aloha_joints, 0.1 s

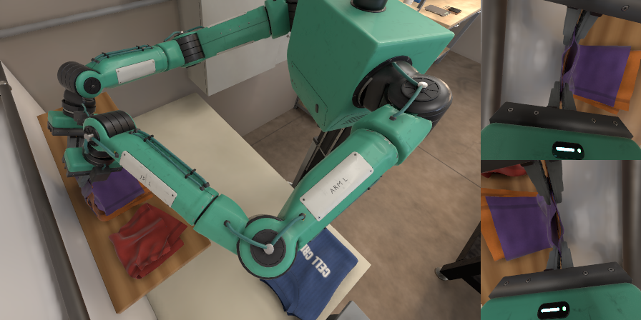R joints 70 10 -57 61 60 -68 -74, 826 8 1260, 42 41 -81, 77 30 56, 4. L joints 71 23 -67 82 43 -77 -20, 792 97 1263, 59 -7 -80, -78 -30 -55, 5. Torso joints 915. Base. Camera 532 481 1776, -22 -54 -81, -95 30 5
[1.241, 0.401, -1.161, 1.429, 0.756, -1.337, -0.356, 0.05, 1.228, 0.176, -0.996, 1.068, 1.039, -1.186, -1.297, 0.04, 0.915, 0.000, 0.000, 0.000]

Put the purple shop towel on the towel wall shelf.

[1.214, 0.413, -1.182, 1.468, 0.692, -1.318, -0.320, 0.05, 1.186, 0.205, -1.000, 1.127, 1.009, -1.143, -1.279, 0.04, 0.915, 0.000, 0.000, 0.000]
